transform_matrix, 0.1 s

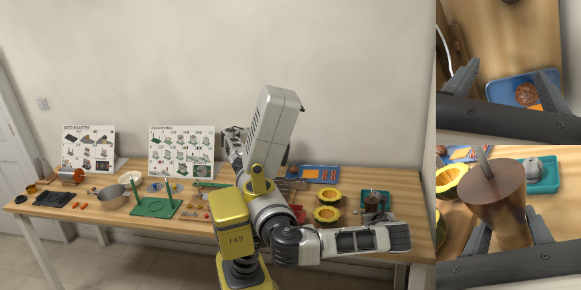R 512 136 70, 24 87 -43, 97 -26 0, 47. L 297 649 95, -13 26 -96, 81 59 5, 80. Base. Camera -162 -960 1080, 9 89 -45, 97 -18 -16
right matrix: 0.115 0.965 0.235 0.512 0.409 -0.262 0.874 0.136 0.905 -0.004 -0.425 0.070; gripper: 0.047
left matrix: -0.576 0.808 -0.126 0.297 0.766 0.587 0.261 0.649 0.285 0.054 -0.957 0.095; gripper: 0.080
base: 0.000 0.000 0.000

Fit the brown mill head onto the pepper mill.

right matrix: 0.114 0.965 0.237 0.512 0.410 -0.262 0.874 0.136 0.905 -0.002 -0.425 0.070; gripper: 0.037
left matrix: -0.734 0.653 -0.189 0.262 0.620 0.757 0.207 0.689 0.278 0.035 -0.960 0.093
